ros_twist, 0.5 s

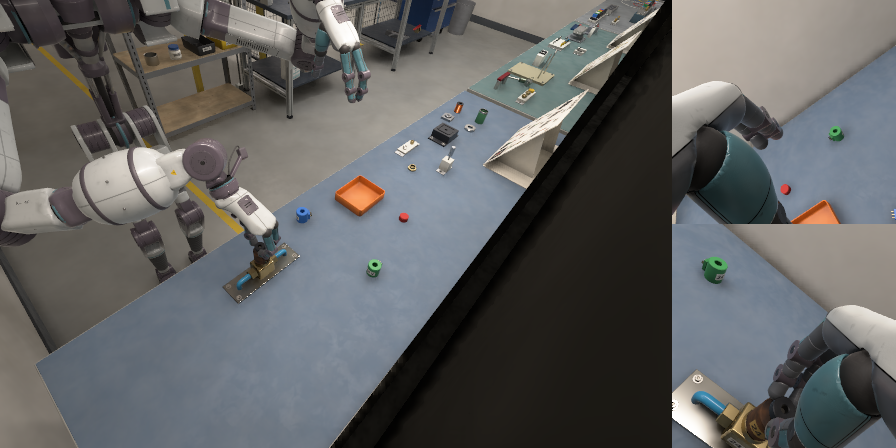R 750 67 124, -1 -2 -100, 98 22 -1, 18, tips 22 37 153, 34 75 155, 9 75 154. L 649 381 424, 0 0 -100, -100 0 0, 119, tips 21 14 152, 30 -130 154, 6 -130 154. Camera 1213 -183 804, -43 50 -75, 68 73 9

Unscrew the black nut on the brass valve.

right_twist: {linear: {x: 0.001, y: 0.000, z: 0.001}, angular: {x: 0.02, y: 0.01, z: 1.55}}
right_gripper: {position: 0.002}
right_thumb: {thumb_x: 0.001, thumb_y: 0.001, thumb_z: 0.001}
right_index: {index_x: -0.001, index_y: -0.003, index_z: -0.001}
right_middle: {middle_x: 0.000, middle_y: 0.000, middle_z: 0.000}
left_twist: {linear: {x: 0.000, y: 0.000, z: 0.000}, angular: {x: 0.00, y: 0.00, z: 0.00}}
left_gripper: {position: 0.119}
left_thumb: {thumb_x: 0.000, thumb_y: 0.000, thumb_z: 0.000}
left_index: {index_x: 0.000, index_y: 0.000, index_z: 0.000}
left_middle: {middle_x: 0.000, middle_y: 0.000, middle_z: 0.000}
